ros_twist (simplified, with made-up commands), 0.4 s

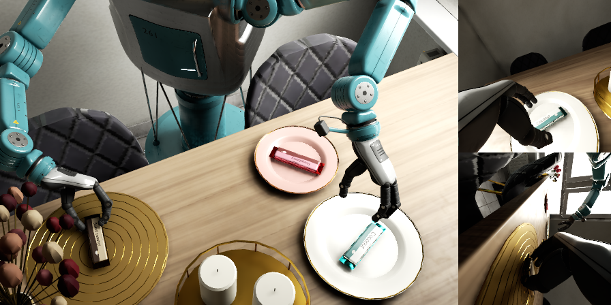R 661 56 23, 51 50 -70, -61 78 11, 31, tips 15 24 124, 21 72 126, 4 68 124. L 456 576 117, 34 -7 -94, -37 -93 -6, 65, tips 15 -7 124, 21 -86 125, 4 -87 125. Camera 1037 537 984, -55 -23 -80, -39 92 0

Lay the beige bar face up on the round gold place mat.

right_twist: {linear: {x: 0.000, y: 0.000, z: 0.000}, angular: {x: 0.00, y: 0.00, z: 0.00}}
right_gripper: {position: 0.045}
right_thumb: {thumb_x: -0.001, thumb_y: -0.012, thumb_z: 0.000}
right_index: {index_x: 0.000, index_y: 0.009, index_z: 0.000}
right_middle: {middle_x: 0.000, middle_y: 0.016, middle_z: 0.002}
left_twist: {linear: {x: 0.000, y: 0.000, z: 0.000}, angular: {x: 0.00, y: 0.00, z: 0.00}}
left_gripper: {position: 0.065}
left_thumb: {thumb_x: 0.000, thumb_y: 0.000, thumb_z: 0.000}
left_index: {index_x: 0.000, index_y: 0.000, index_z: 0.000}
left_middle: {middle_x: 0.000, middle_y: 0.000, middle_z: 0.000}
